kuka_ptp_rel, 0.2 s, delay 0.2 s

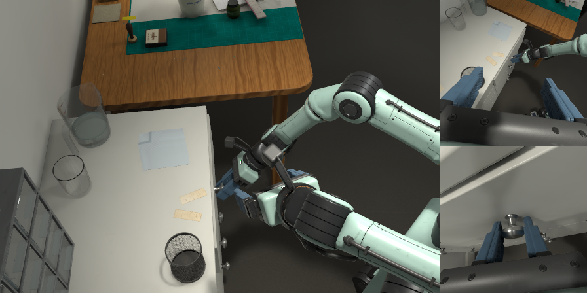R joints -17 66 -16 79 92 31 67, 508 74 40, 35 66 -67, 67 -67 -31, 34. L joints 11 -43 5 124 16 50 132, 236 216 502, 67 -30 -68, -43 -90 -4, 94. Torso joints 284. Camera -64 596 1272, 44 -41 -80, -75 -66 -7

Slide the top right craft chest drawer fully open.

R: PTP_REL {A1 2.50, A2 -3.58, A3 -0.19, A4 7.91, A5 4.11, A6 2.12, A7 -8.64}
R: GRIP(0.0)
L: PTP_REL {A1 0.01, A2 -0.15, A3 0.06, A4 0.07, A5 0.00, A6 0.03, A7 0.04}
